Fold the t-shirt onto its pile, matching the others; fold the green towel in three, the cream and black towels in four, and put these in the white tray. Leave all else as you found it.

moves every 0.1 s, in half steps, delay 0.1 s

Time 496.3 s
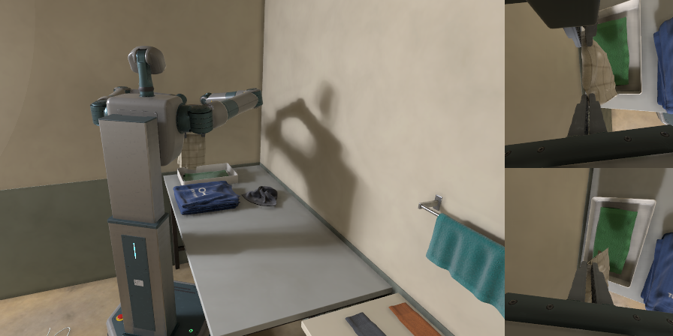C521 R425648775482593533531537413010e504574701 L397648764499592540538538415004e313580743

hold
hold
hold
hold
hold
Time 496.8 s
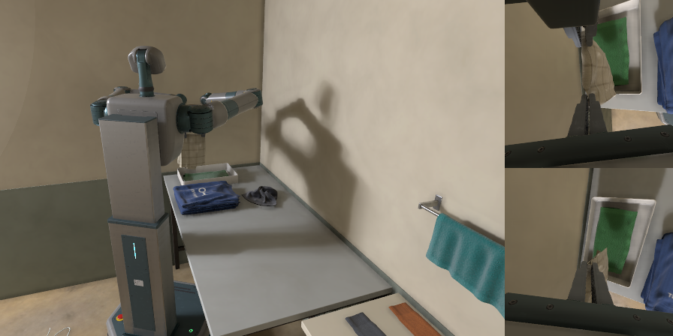C521 R425648775482593533531537413010e504574701 L397648764499592540538538415004e313580743

hold
hold
hold
hold
hold
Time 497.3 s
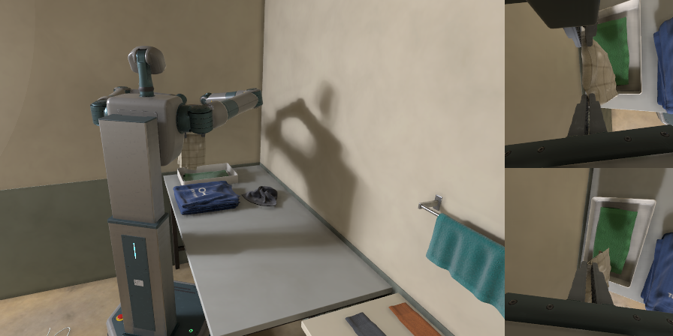C521 R425648775482593533531537413010e504574701 L397648764499592540538538415004e313580743

hold
hold
hold
hold
hold
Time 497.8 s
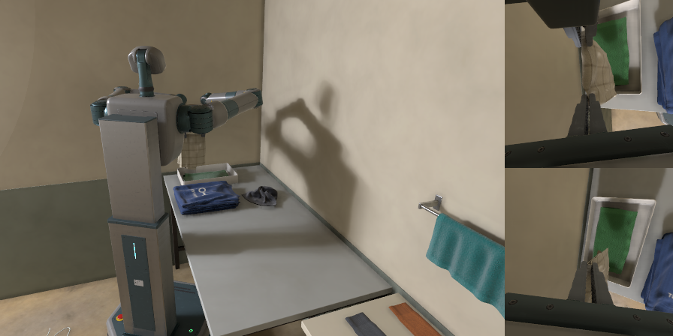C521 R425648775482593533531537413010e504574701 L397648764499592540538538415004e313580743

hold
hold
R500498500 L500498498
R498498509 L498498509
R494498522502500502500 L494498522502500502500
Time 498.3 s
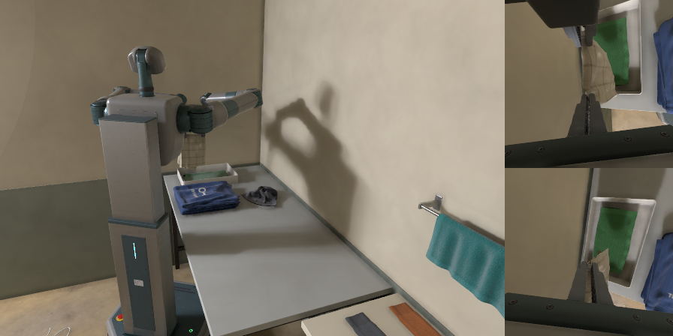C521 R425648775482593533531537413010e504574701 L397648764499592540538538415004e313580743

R490500531504500501500 L490500532
R489502537 L489502537504500501500
R489504539504500501500 L489504539504498501500
R489506539506500501500 L489506539504498501500
R489510539506500501500 L489510539504500501500
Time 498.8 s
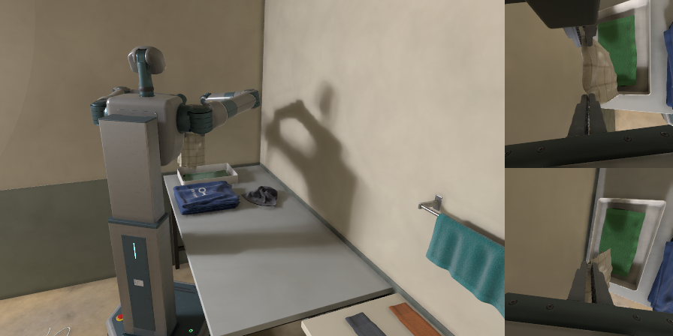C521 R423649782481592535531539413010e501575703 L395649771498591542538540416004e312581743

R489512541507500503500 L489512541506500501500
R490514543507502503500 L487516541506500501500
R488518543507502503500 L488518543507498503500
R486520543507500503500 L486522543507498503500
R486526541507500503500 L487526541507498503500
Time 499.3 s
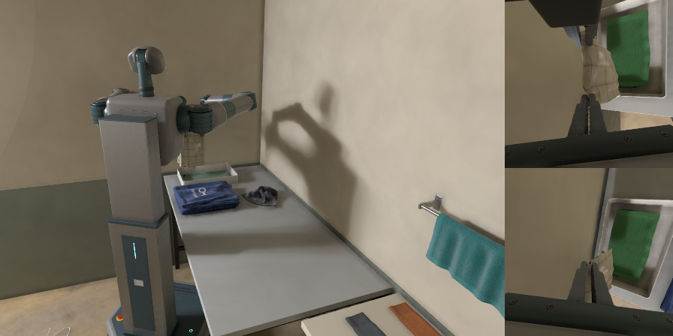C521 R421652790480590539530543415010e496579706 L393652780496589545538543418004e311583743

R486532541509500502500 L486532541509498502500
R484540542509500502500 L484540542509500502500
R487552537509500502500 L485552538509500502500e502528500
R488560531509502502500 L487560529509500502500
R493566518 L491566518
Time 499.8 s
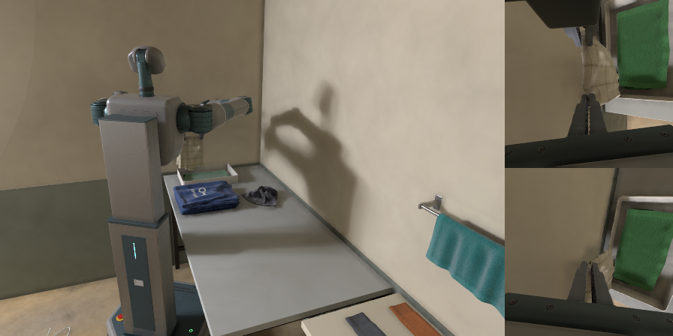C521 R418660799478588543529548417010e491585709 L390660788494587549538548420004e311587743

R497570505 L497570505
R501570494 L501570496
R503568485 L505568485
R509562472 L509562474500500500500
R515556461 L513558461
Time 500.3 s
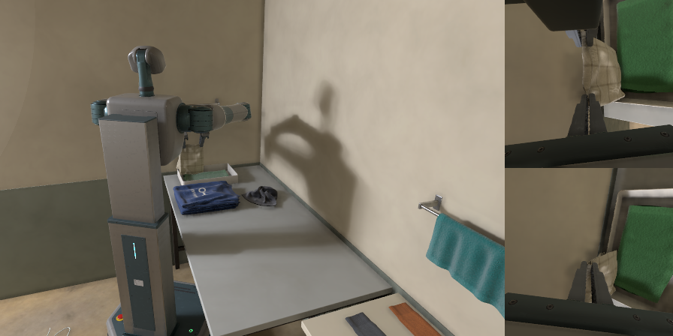C521 R417674800478587545528550418010e489594709 L390674789494586551538549422004e312595743

R519552452498500500500 L517552452498500498500
R520548447e526520485 L520548445e522532498
R518546448496498499500e520518488 L520546447498500498500
R517546450 L519544452498500498500
R516542454496498499500 L516542456496500499500
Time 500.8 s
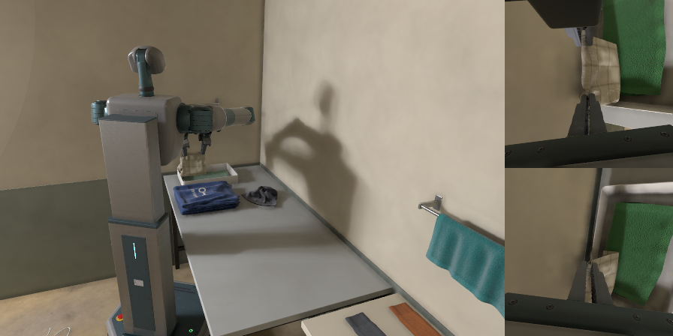C521 R421686790478587544529548417010e495600705 L394686779494587550538548421004e316604742

R514540459496500499500 L514538459
R515536461496500499500 L513536461496500499500
R513534463496500499500 L513534463496502499500
R511530463496500499500 L512530465
R510528468 L510528468
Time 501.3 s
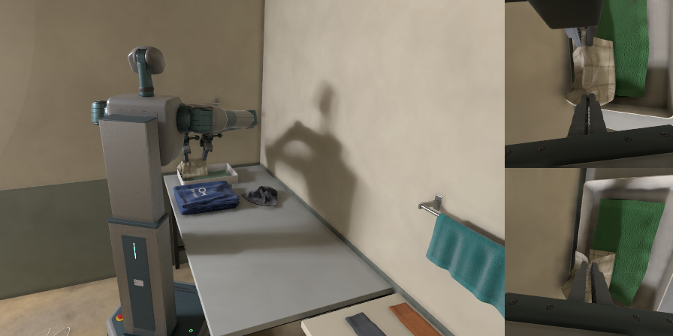C521 R424693783479589541530546416010e498603703 L396693773495588548538546420004e318608741

R510526469498500498500 L508526470498500498500
R508524470498500498500 L509524472
R509522472498500498500 L509524472498500498500
R507520474498500498500 L509522474498500498500
R506514480 L506514480
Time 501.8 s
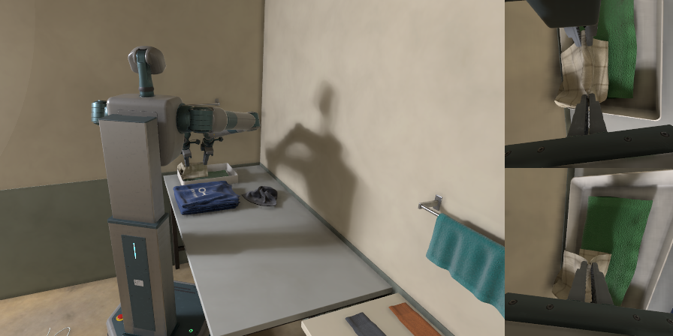C521 R426698778480589540530544415010e501606701 L398699767496589546538544419004e320613740

hold
hold
hold
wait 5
R502502491 L502502491498500500500
R505506485498500500500 L505506485e508500500
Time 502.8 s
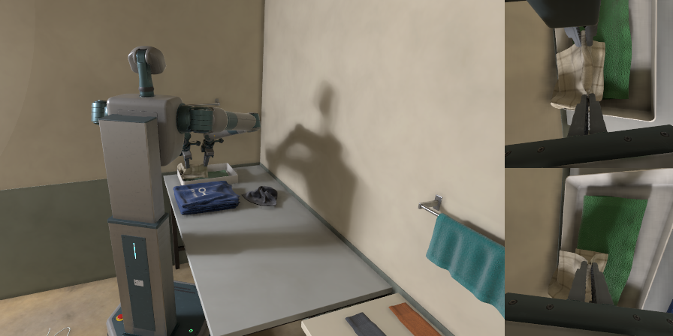C521 R427700776480590539530544415010e502607700 L399700765496589545538543418004e321615740

R510510476496500499500 L508510478496502499500
R511514471 L509512474
R510518468496500499500 L510516468496500499500
R511522463496500499500 L513520463496500499500
R513524461493500497500 L515524461493500497500
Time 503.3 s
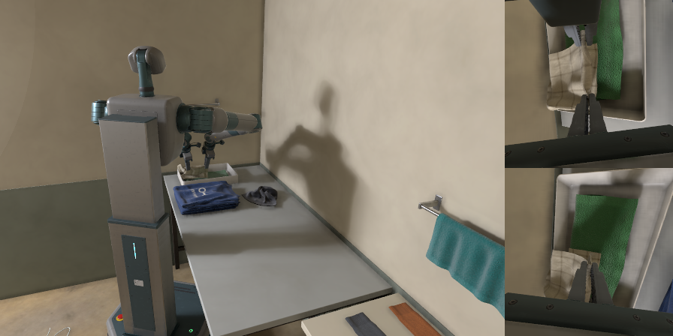C521 R429703771481591537530542414010e504608699 L401703761497590543538541417004e322616740

R516528456491500498500 L516528458491502498500
R516530454489498496500 L516530456491502496500
R516532454489498496500 L516532456489502496500
R514532459489498494500 L514532459489502494500
R513532463489500494500e496506501 L511532463489502496500
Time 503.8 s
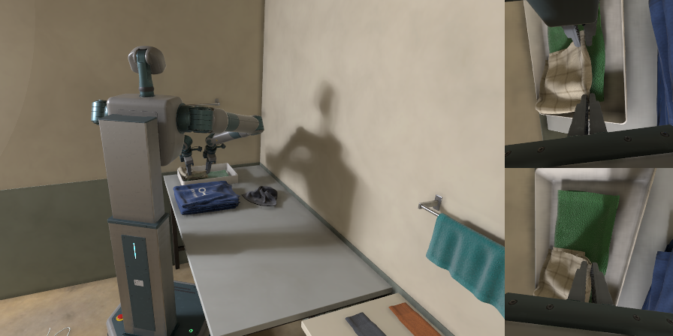C521 R432709763482593531532536412010e506610696 L404709753499593538538535414004e324621738

R510530468489500496500e491504506 L508532468489502496500
R507528474489500496500e489506506 L507530472489502496500
R506526478489500496500e487508507 L506526478489502496500
R505524483491500496500e485512507 L505524483491500496500
R502516487493500497500e487508507 L502516487493500497500
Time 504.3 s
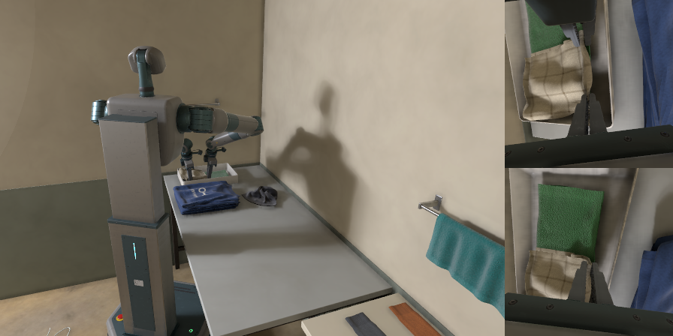C521 R434715758485596524533528410010e506611697 L406715747502595531537528412004e324625737

hold
L499500496
hold
L500498498
hold
R498496498 L500496500
R496486503 L496486503
R493472507 L496474509
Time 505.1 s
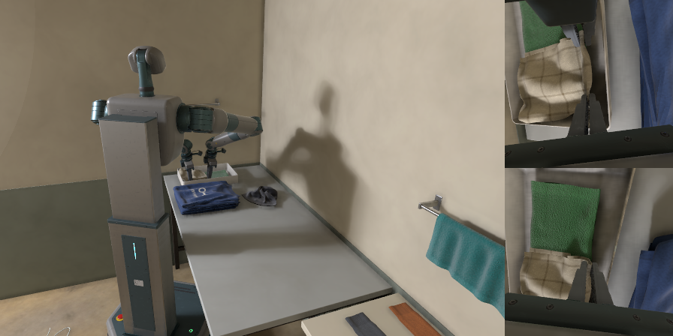C521 R435717757486597522533526409010e504612697 L406717746503596529538525411004e324626736

R492462512502500500500 L492462512502500500500
R491456516 L493458516e492468512
R491454516 L493454516
R493452516 L493452516
R492448514500500502500 L493448516
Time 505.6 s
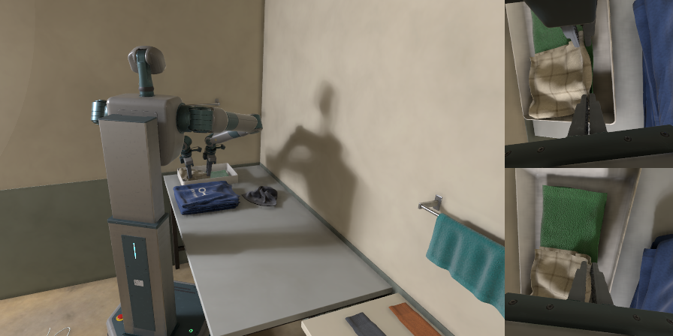C521 R433710760486596523533526409010e504608698 L405710749503596529538526411004e322621738

R492444514502500502500 L492444514502500500500
R494438511 L494438513
R495434507 L495436507
R499426506 L499428504
R500422502498498500500 L500420502498500500500
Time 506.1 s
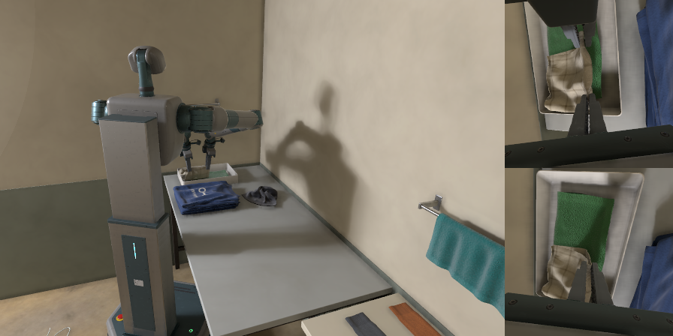C521 R432699762485596524533527410010e505602699 L404700752503595530538527411004e320615740

R504412499496498499500e505442505 L504412499e501444514
R504404499 L504404501496500499500
R508396500495500497500 L508396500496500499500
R510392500495500497500 L508394500496500499500
R513394502493500497500 L512394500496500499500
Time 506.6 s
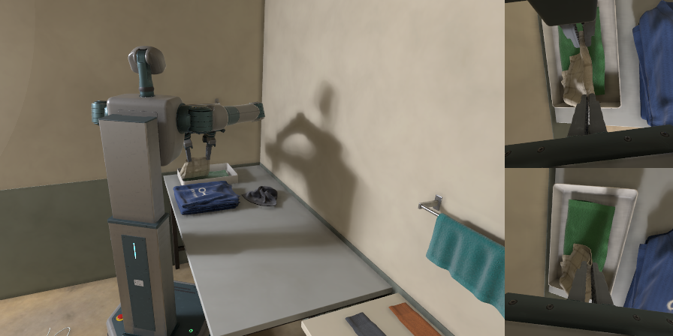C521 R433682763486596522534526409010e507591699 L405682753504596528538525411004e319604742

R515400501 L515402501496500499500
R516414501494500499500 L516414501494500499500
R518430501496502499500 L519428503494504499500
R519446503496514501500 L520444506496514501500e513462504
R521460502499526504500 L522458508499526504500
